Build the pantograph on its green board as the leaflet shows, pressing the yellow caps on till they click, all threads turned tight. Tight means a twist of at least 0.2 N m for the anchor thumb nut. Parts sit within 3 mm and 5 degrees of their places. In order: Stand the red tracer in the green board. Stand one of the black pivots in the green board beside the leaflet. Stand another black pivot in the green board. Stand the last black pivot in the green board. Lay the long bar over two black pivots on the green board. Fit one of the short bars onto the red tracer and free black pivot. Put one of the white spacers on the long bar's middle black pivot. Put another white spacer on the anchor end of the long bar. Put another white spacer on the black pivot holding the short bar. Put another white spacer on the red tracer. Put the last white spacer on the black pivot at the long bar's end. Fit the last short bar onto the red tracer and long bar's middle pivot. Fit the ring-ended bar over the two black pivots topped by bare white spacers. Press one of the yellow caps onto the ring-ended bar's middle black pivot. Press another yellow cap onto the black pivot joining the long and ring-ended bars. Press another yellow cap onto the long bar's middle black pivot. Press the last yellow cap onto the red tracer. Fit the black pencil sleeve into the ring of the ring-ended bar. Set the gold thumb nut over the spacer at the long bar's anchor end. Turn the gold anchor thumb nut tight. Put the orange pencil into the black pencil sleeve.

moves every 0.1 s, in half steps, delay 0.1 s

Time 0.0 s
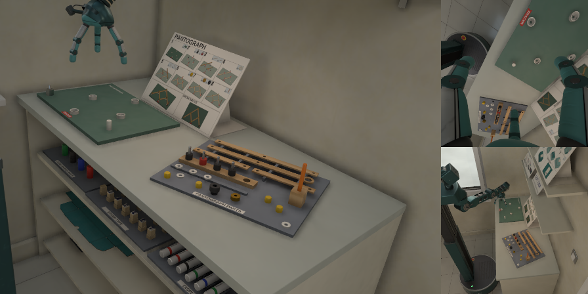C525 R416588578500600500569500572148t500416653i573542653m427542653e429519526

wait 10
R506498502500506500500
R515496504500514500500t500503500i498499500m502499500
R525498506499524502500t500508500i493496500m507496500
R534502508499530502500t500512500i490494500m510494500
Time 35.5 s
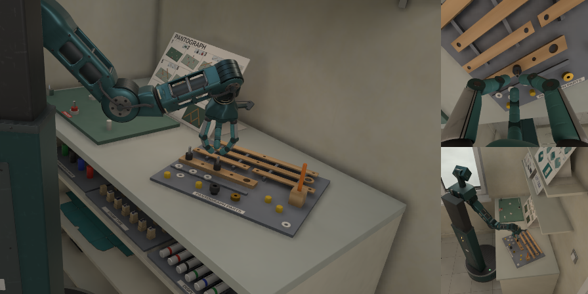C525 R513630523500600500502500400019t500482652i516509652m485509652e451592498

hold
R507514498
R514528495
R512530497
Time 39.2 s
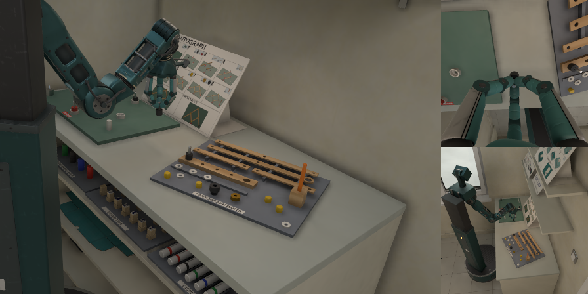C525 R463618572501600500518500402004t500489652i508505652m491505652e428601520

R421498578500492500500m507495496
R421498578500494500500m507494496
R421498578502494501500m507494496
R421500578502492501500m507494496
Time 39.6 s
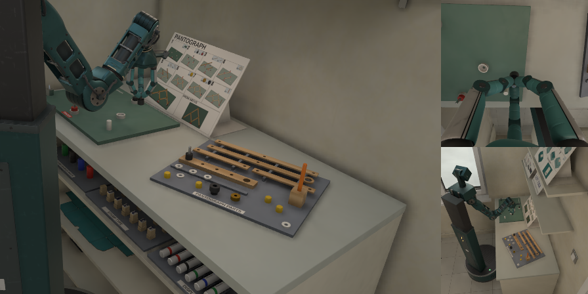C525 R446618589500600499524499403004t500489652i508505652m491505652e420600529

R421502578500492500500m507494496
R421502578502492501500m507494496
R420504577502492501500m507494496
R420506577502492501500t500507497i493495496m508493495
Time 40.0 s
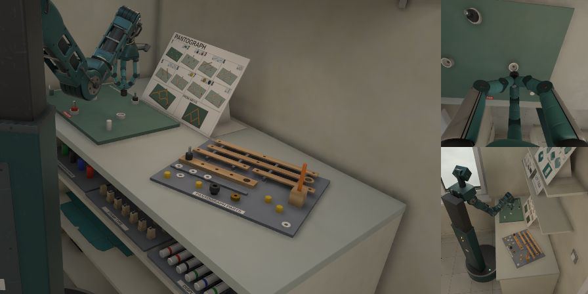C525 R429618606500600499529499404004t500489652i508505652m491505652e413597539

R421508578502492501500t500508496i492495495m509492494
R421510578503492500500i491494495m510492494
R422516577501492498500i491494495m510492494
R425520574500494500500i492494495m510492494
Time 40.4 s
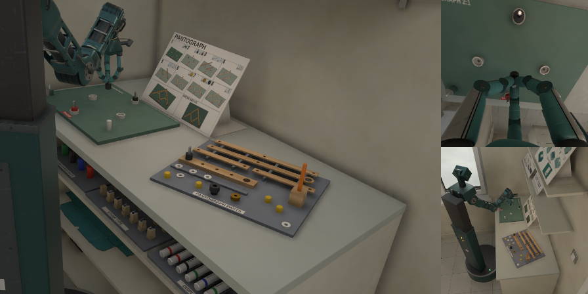C525 R411620623500600499535499406003t500490652i508504652m491505652e406590549

R434526565502494501500m510492494
R446532555m510492494
R466530535503496500500m509492494
R484524518m509492494
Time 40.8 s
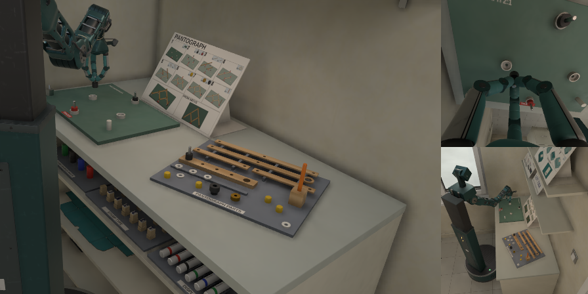C525 R395627639500600499540499408003t500490652i508504652m491505652e398581559

R495518506t500507497i493495496m508493495
R499510502t500506497i495497497m506494495
R500506500m506494495
Rm506493496
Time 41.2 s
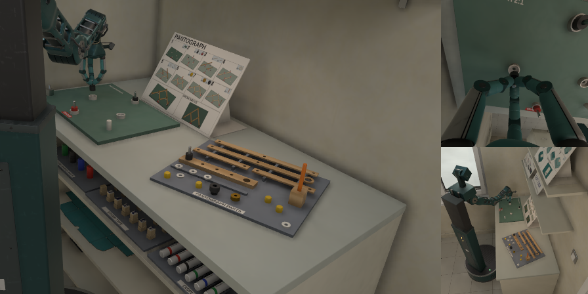C525 R394630640500600500540500409003t500490652i508505652m491505652e398580559

Rm507493496
Rm507493496
Rm507493496
Rm507493495
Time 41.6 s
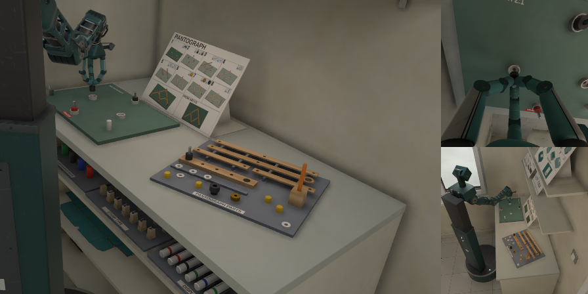C525 R394630640500600500540500409004t500490652i508505652m491505652e398580559

Rm507493495
R500504500m507493495
R502510501m506493496
R502512501i495496497m506493496
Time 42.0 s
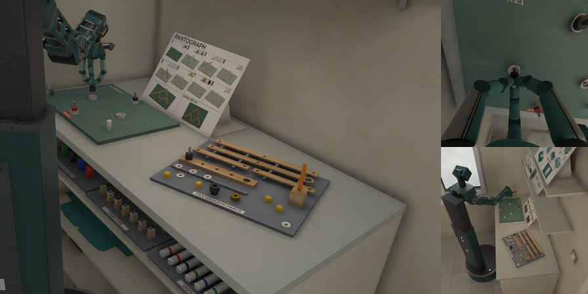C525 R394631640500600500540500408003t500490652i508505652m491505652e398581559

R500510500i495496497m506493496
R500510500i495496497m507493495
R500512500i495496497m507493495
R500512500i495497497m506493495
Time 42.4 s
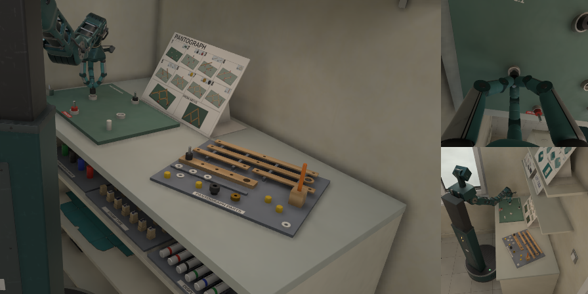C525 R394633640500600500540500408004t500490652i508505652m491505652e398581559

R500512500m506493496
R500510500m506493496
R500510500m506493496
R500512500m507493495
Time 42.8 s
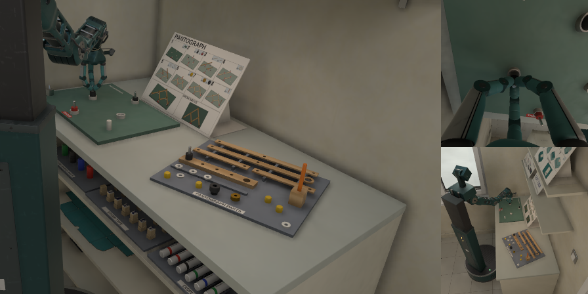C525 R394636640500600500540500409004t500490652i508505652m491505652e398581559

R498512499m507493496
R500508500m507493496
Ri495496497m507493496
Rt500507497i494495497m508492495
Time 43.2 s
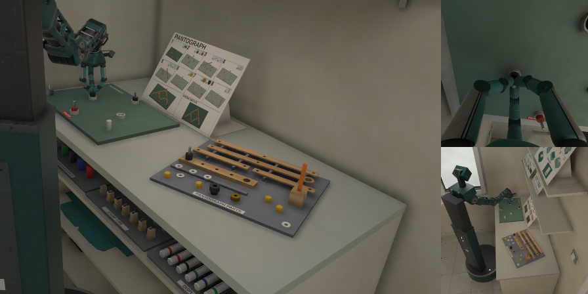C525 R394638641500600500540500408003t500490652i508505652m491505652e398581559

Rt499508496i492495496m509491494
Ri492494495m509491494
R500500500500500500500i492494495m509491494
Ri492494495m509491494
Ri492495496m509491494
Rm509491494
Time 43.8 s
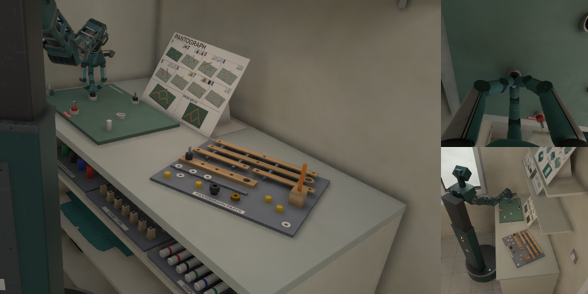C525 R394638641500600500540500408003t500490652i508505652m491505652e398581558

Rt500506497i495496497m506494496
Rt500501499i499499499m501499499
Rt500499500i501500500m499500500
Rt500499500i501501500m499501500
Rt500498500i502501500m498501500
Rt500498500i502501500m498501500
Rt500494500i506503500m495503500
Rt500495500
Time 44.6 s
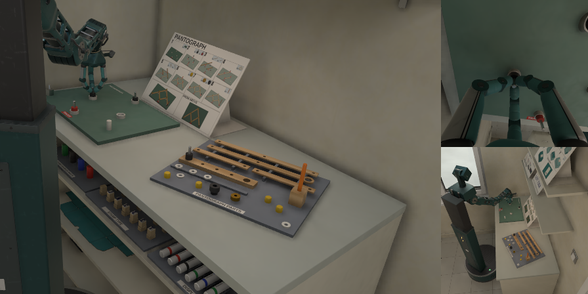C525 R394638641500600500540500408009t500487652i510506652m489507652e398581558

hold
hold
R500496500i501501500
R500482500
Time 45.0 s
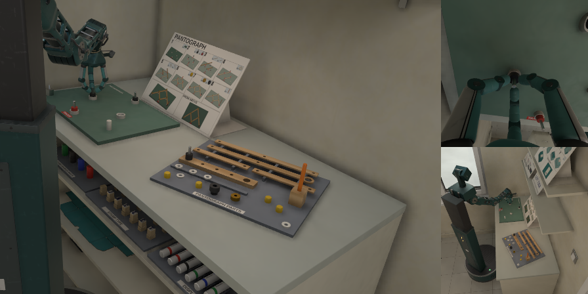C525 R394638641500600500540500408019t500482652i515509652m485509652e398581558

R505466494t500500501
R521452476500504500500
R540450457500506500500
R557458440499508502500
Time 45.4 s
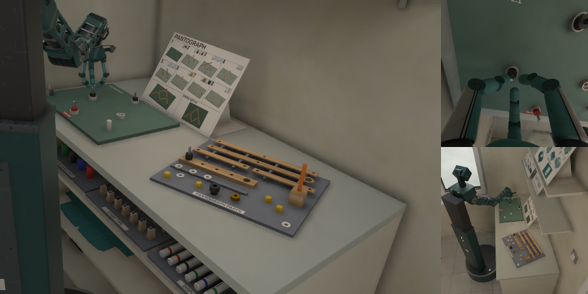C525 R396631639500600501539500408020t500482653i516509652m484509652e399583557

R568466429499510502500
R575474424500510500500
R576480422498510499500
R576484422498510499500
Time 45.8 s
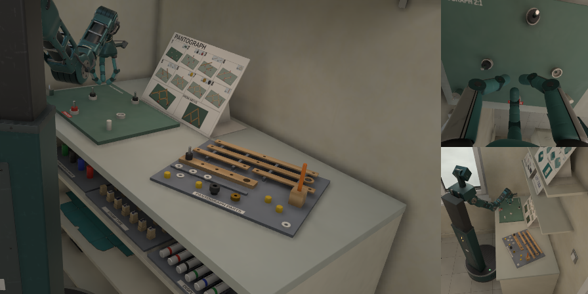C525 R410623624500600502533502406020t500482653i516509652m484509652e405592547

R576486422498512499500
R577488420498512499500
R577490420500510500500
R574494421500510500500
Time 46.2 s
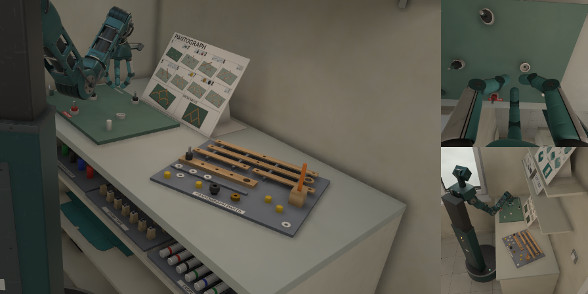C525 R426619607501600502525502403020t500482653i516509652m484509652e411598537

R574496421497510500500
R574498421497508500500
R574500421498508499500
R574502421498508499500
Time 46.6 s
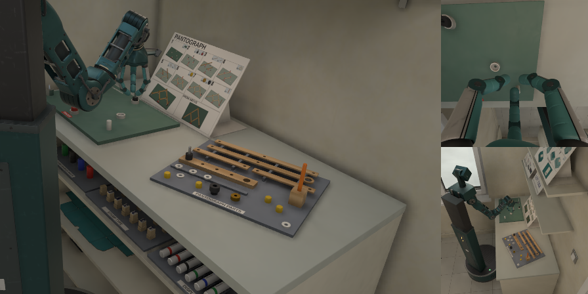C525 R443618590500600502518502402020t500482653i516509652m484509652e418602528

R574502421499508502500
R574502421499508502500
R573504420497508500500
R573506420498506499500
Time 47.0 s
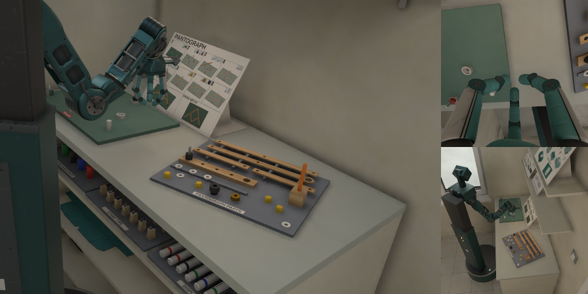C525 R459619572500600502512502401020t500482653i516509652m484509652e424603519

R573508420498506499500
R572510421497506500500
R572512421497506500500
R572516421498506499500
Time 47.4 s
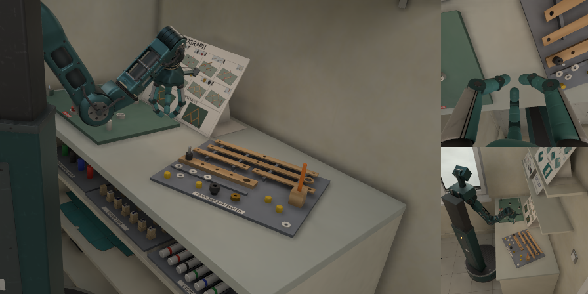C525 R477621552500600501507501400020t500482653i516509652m484509652e432603509

R568520423498506499500
R559524434
R544526451500502500500
R527526470500502500500
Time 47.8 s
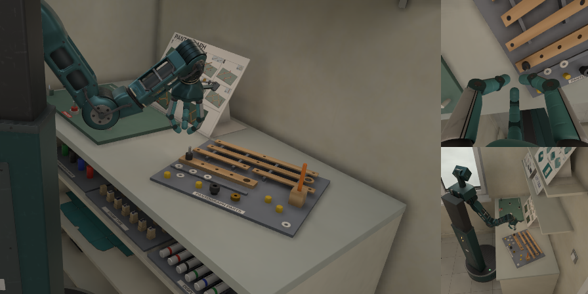C525 R489625538500600500503500400020t500482653i516509652m484509652e436602504

R514522485498502499500
R505514494
R501508498
R500504500
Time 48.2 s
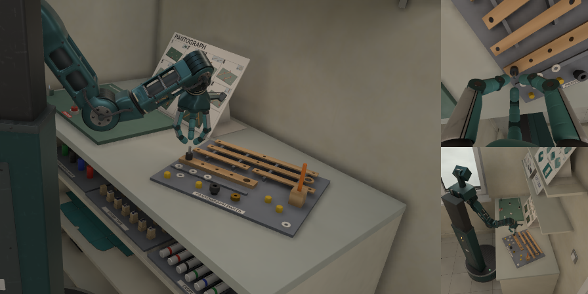C525 R493629534500600500502500400020t500482653i516509652m484509652e437602502

hold
hold
R499518502
R499534502
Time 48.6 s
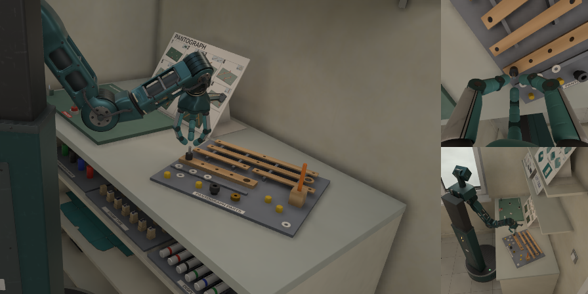C525 R493630534500600500502500400020t500482653i516509652m484509652e437602502

R499536502
R500528500
R500516500
hold
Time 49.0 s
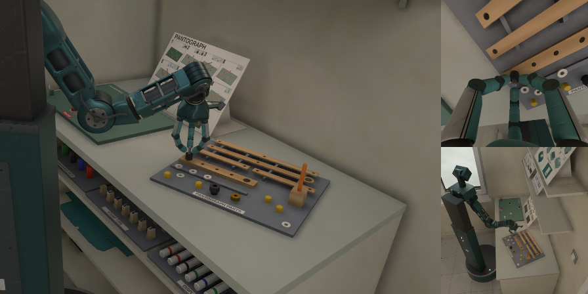C525 R493637534500600500502500400020t500482653i516509652m484509652e434603501

R500500500
Rt500504500i498499500m502499500
Rt500506500i496498500m504498500
Rt500506500
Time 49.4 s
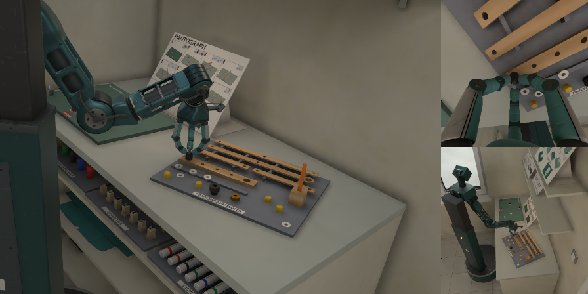C525 R493638534500600500502500400017t500484653i515509652m485509652e434603501

Rt500506500i496498500m504498500
Rt500506500i496498500m504498500
Rt500506500i496498500m504498500
Rt500501499i496497500m505497500
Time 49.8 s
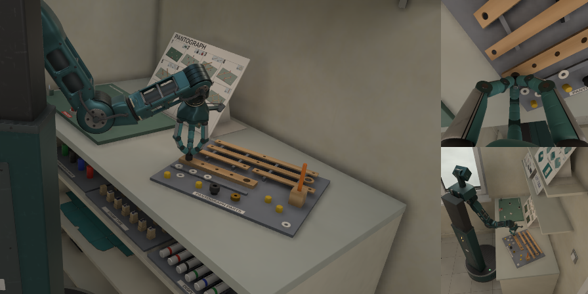C525 R493638534500600500502500400006t500491653i511506653m489506653e434603501

Rt500503498i496498498m504498498
Rt500507496i492496495m508496495
Rt500511494i489493492m511494492
Rt500510495
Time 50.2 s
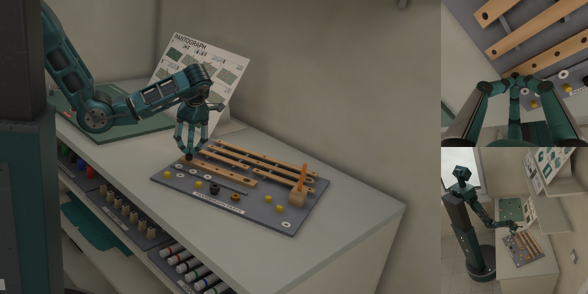C525 R493638534500600500502500400003t500493652i510506652m491505652e434603501

hold
Rt500508496i490494494
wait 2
R496484502
R491468508
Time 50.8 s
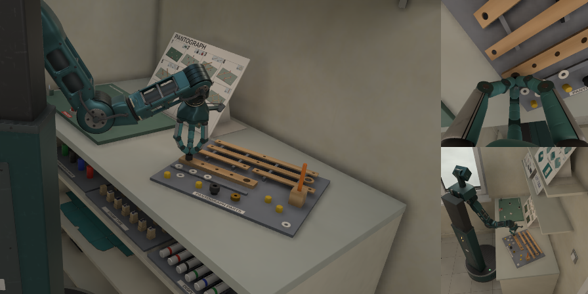C525 R493638534500600500502500400003t500493652i509505652m491505652e434603501

R478456523
R460450540
R445452556
R435460566
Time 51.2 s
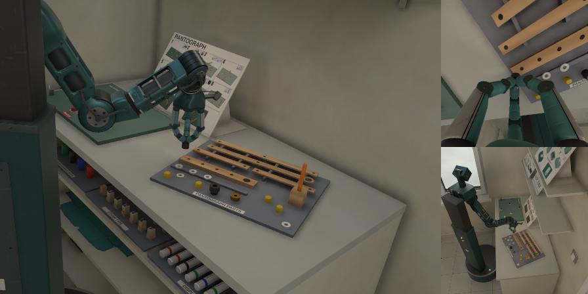C525 R489629539500600500502500400003t500493652i509505652m491505652e434603504

R430470570
R429476572
R428482573
R428488573
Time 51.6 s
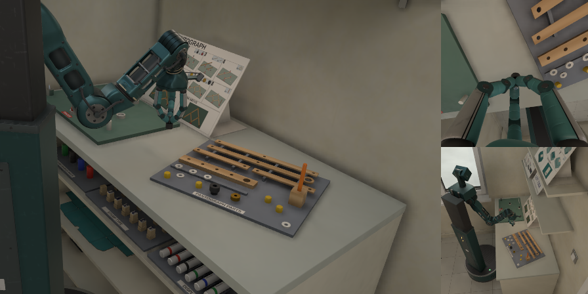C525 R474621554500600500502500400003t500493652i509505652m491505652e429604510

R428492573
R428494576
R430500577
R431504576
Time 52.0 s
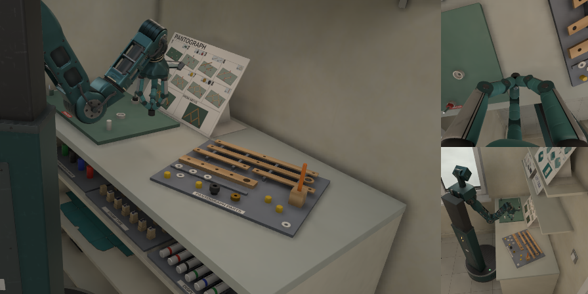C525 R458619570500600500502500400003t500493652i509505652m491505652e422605518

R431506576
R431510576
R431518576
R433524572
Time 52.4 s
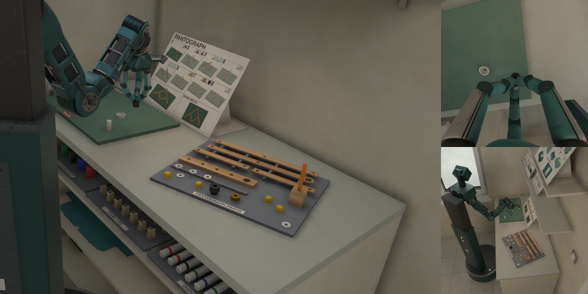C525 R443621587500600499502499400003t500493652i509505652m491505652e416604525

R444528561
R458530546
R475526526
R488520513
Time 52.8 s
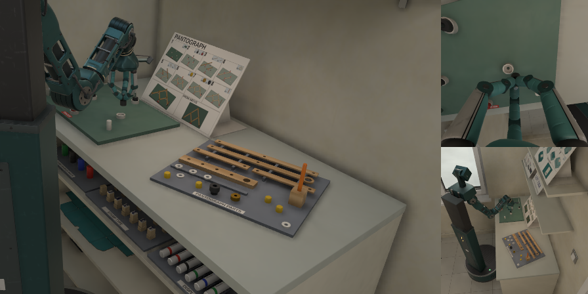C525 R430627600500600499502499400003t500493652i509505652m491505652e410603530

R494514505
R498508503
R500504500
hold
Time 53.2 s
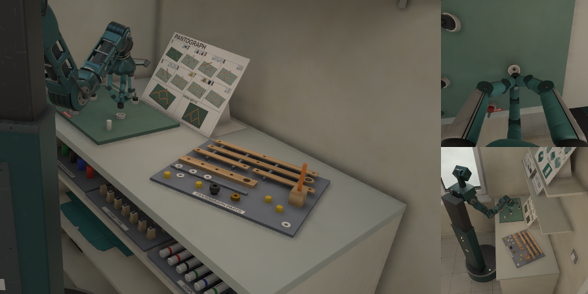C525 R429630602500600500502500400003t500493652i509505652m491505652e409603530

hold
hold
R502502501
R501506506
R501508506
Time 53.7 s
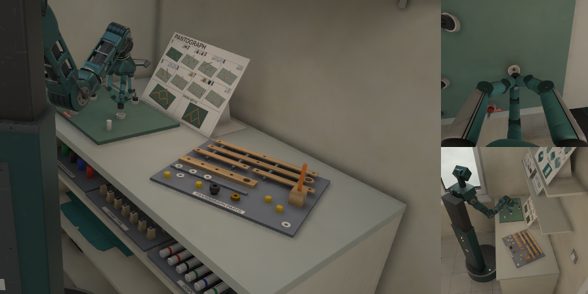C525 R429631602500600500502500400003t500493652i509505652m491505652e409603530

R501508506
R500510503
R500512500
R500512497
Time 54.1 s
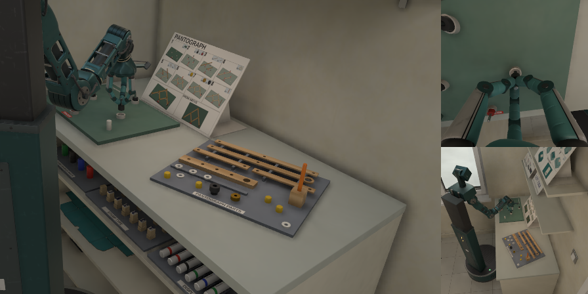C525 R429633604500600500502500400003t500493652i509505652m491505652e409603530

R500510500
R500510500
R500512500
R500512500
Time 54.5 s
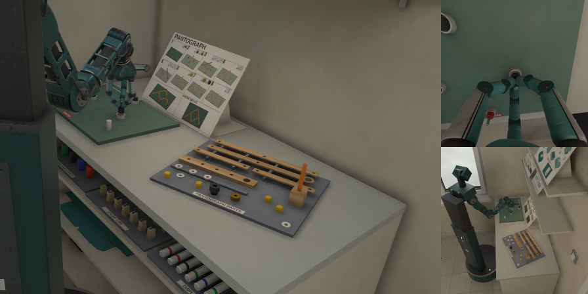C525 R429635603500600500502500400003t500493652i509505652m491505652e408604529

R500512500
R498512499
R498508499
R500504500
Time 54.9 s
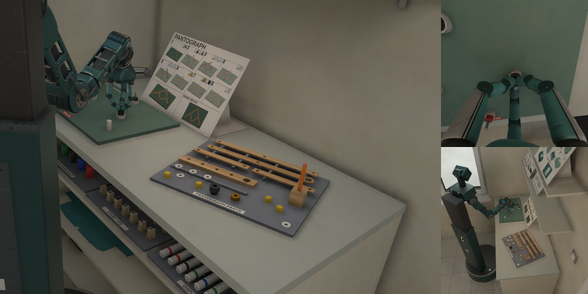C525 R429638603500600500502500400003t500493652i509505652m491505652e408604528

hold
hold
Rt500506497i490496495m510495495
Rt500503499i496498498m504498498
Rt500499500i501500500m499500500
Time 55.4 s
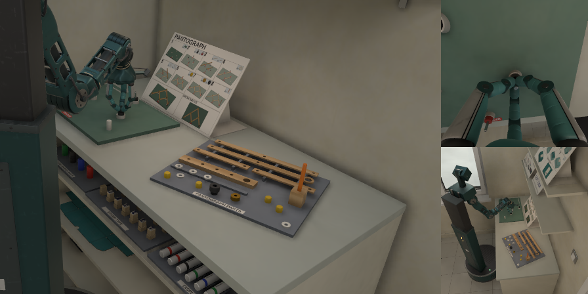C525 R429638603500600500502500400003t500493652i509505652m491505652e408604528

hold
Rt500498500i501501500m499501500
Rt500498500i502501500m498501500
Rt500495500i504502500m496502500
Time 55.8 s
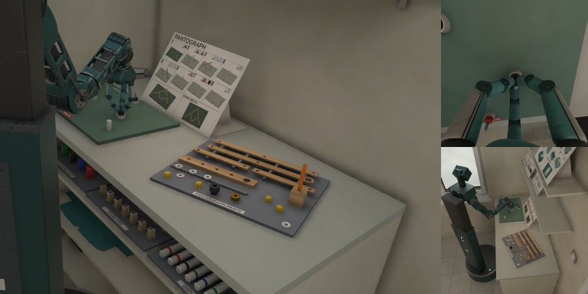C525 R429638603500600500502500400007t500491653i511507652m489507653e408604528

Rt500492500i505503500m494503500
Ri503502500m496502500
hold
Rt500498500
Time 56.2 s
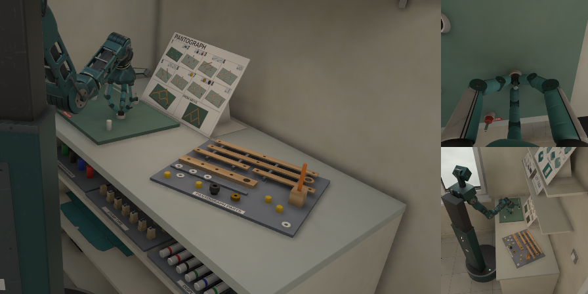C525 R429638603500600500502500400019t500483653i515509652m484509652e408604528

R500486500
R500466500t500498500i501501500
R495444504500496500500t500493500i506504500m495503500
R488426506500490500500t500488500i511506500m490506500
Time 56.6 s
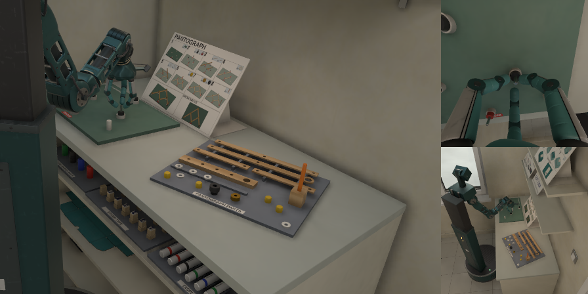C525 R429633603500600500503500400021t500481653i516509652m484509652e408604529

R476414515500480500500
R465410524500472500500
R456420529499466502500
R449440532499464502500
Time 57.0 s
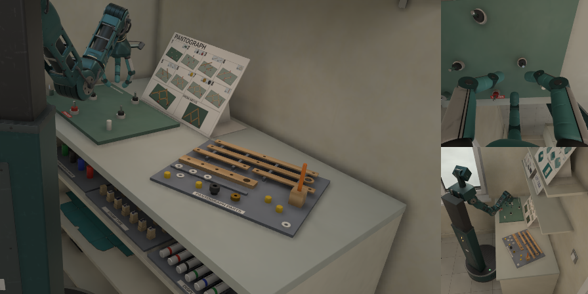C525 R423615607500600501519501402043t500470653i526515652m474515652e410598538

R448470533500466500500
R452500531500470500500
R463522522499478502500
R478532513499486502500
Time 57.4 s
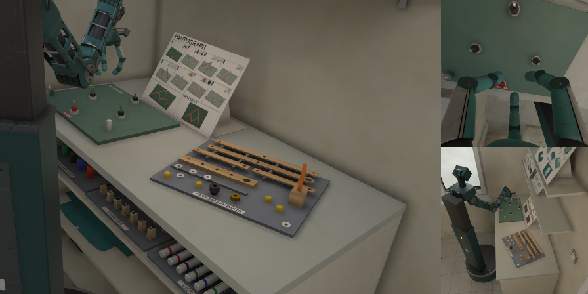C525 R412610614500600500542500409044t500470653i526515652m474515653e408592546

R491526506
hold
hold
hold
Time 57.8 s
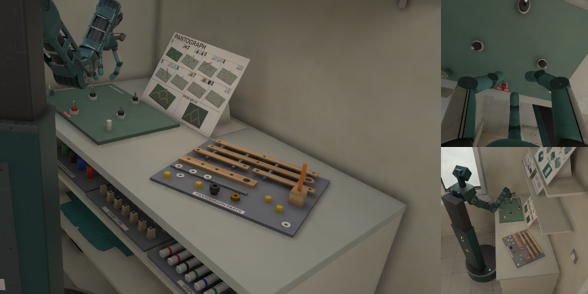C525 R410615615500600499546500411044t500470653i526515652m474515653e407593546

hold
B500500496
B500500489
B500500479
R503500500 B500500469
